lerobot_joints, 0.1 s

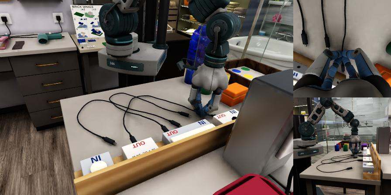R joints -15 -51 30 104 0 46 -55, 382 401 19, 0 0 -100, -52 86 0, 2, tips 0 -10 159, 13 0 158, 0 11 159, -13 0 158. Torso joints 576. Base. Camera 908 334 360, -83 -20 -53, -26 96 5
{"j1.pos": -14.8, "j2.pos": -51.0, "j3.pos": 30.4, "j4.pos": 104.1, "j5.pos": 0.1, "j6.pos": 45.5, "j7.pos": -55.4, "grip.pos": 1, "thumb_x.pos": 0.0, "thumb_y.pos": -9.8, "thumb_z.pos": 158.7, "index_x.pos": 12.8, "index_y.pos": 0.0, "index_z.pos": 158.3, "middle_x.pos": 0.0, "middle_y.pos": 11.0, "middle_z.pos": 158.5, "ring_x.pos": -13.4, "ring_y.pos": 0.0, "ring_z.pos": 158.0, "t1.pos": 575.8, "forward.pos": 0.0, "left.pos": 0.0, "turn_left.pos": 0.0}

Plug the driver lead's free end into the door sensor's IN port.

{"j1.pos": -14.8, "j2.pos": -51.0, "j3.pos": 30.6, "j4.pos": 104.1, "j5.pos": 0.0, "j6.pos": 45.4, "j7.pos": -55.4, "grip.pos": 0, "thumb_x.pos": 0.0, "thumb_y.pos": -1.8, "thumb_z.pos": 157.7, "index_x.pos": 5.8, "index_y.pos": 0.0, "index_z.pos": 157.3, "middle_x.pos": 0.0, "middle_y.pos": 3.9, "middle_z.pos": 157.5, "ring_x.pos": -7.4, "ring_y.pos": 0.0, "ring_z.pos": 158.0, "t1.pos": 575.6, "forward.pos": 0.1, "left.pos": 0.0, "turn_left.pos": 0.0}
